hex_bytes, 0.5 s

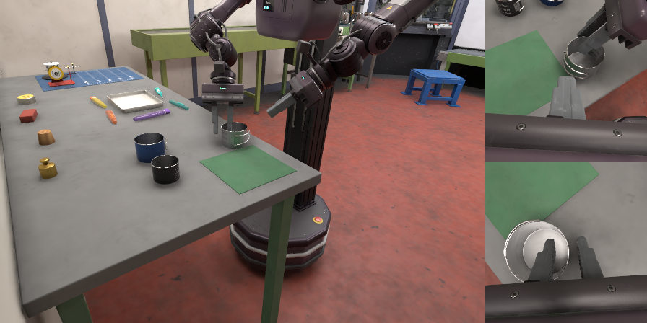R -45 322 759, 2 87 -50, -100 0 -3, 26. L 84 256 727, -77 64 -2, -2 0 100, 0. Camera 364, 1 48 87, 100 -3 0

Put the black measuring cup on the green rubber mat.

80B7FC631800800800C3596A6929358CC70E6FCC5C
